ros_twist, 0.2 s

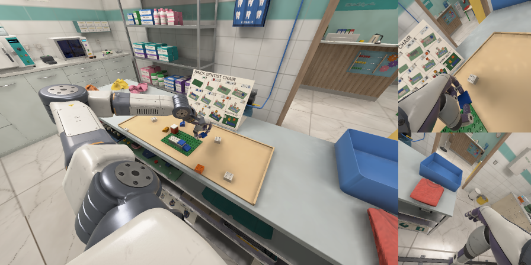R 351 -486 308, 0 0 -100, 100 0 0, 96, tips 15 -12 123, 21 106 124, 4 106 125, -13 107 122, -28 104 102. L 438 460 75, 0 -1 -100, -100 -5 0, 15, tips 17 -27 107, 17 -69 108, 6 -45 63, -10 -42 56, -22 -41 51. Base. Head 52 39. Camera 103 67 517, 48 61 -63, 78 -62 0

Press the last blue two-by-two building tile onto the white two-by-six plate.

right_twist: {linear: {x: 0.000, y: 0.000, z: 0.000}, angular: {x: 0.00, y: 0.00, z: 0.00}}
right_gripper: {position: 0.096}
right_thumb: {thumb_x: 0.000, thumb_y: 0.000, thumb_z: 0.000}
right_index: {index_x: 0.000, index_y: 0.000, index_z: 0.000}
right_middle: {middle_x: 0.000, middle_y: 0.000, middle_z: 0.000}
right_ring: {ring_x: 0.000, ring_y: 0.000, ring_z: 0.000}
right_little: {little_x: 0.000, little_y: 0.000, little_z: 0.000}
left_twist: {linear: {x: -0.178, y: 0.150, z: -0.012}, angular: {x: -0.01, y: 0.00, z: 0.42}}
left_gripper: {position: 0.000}
left_thumb: {thumb_x: 0.000, thumb_y: 0.000, thumb_z: 0.000}
left_index: {index_x: 0.000, index_y: 0.000, index_z: 0.000}
left_middle: {middle_x: 0.000, middle_y: 0.000, middle_z: 0.000}
left_ring: {ring_x: 0.000, ring_y: 0.000, ring_z: 0.000}
left_little: {little_x: 0.000, little_y: 0.000, little_z: 0.000}
cmd_vel: {linear: {x: 0.000, y: 0.000}, angular: {z: 0.00}}
head: {pan: 0.00, tilt: 0.00}
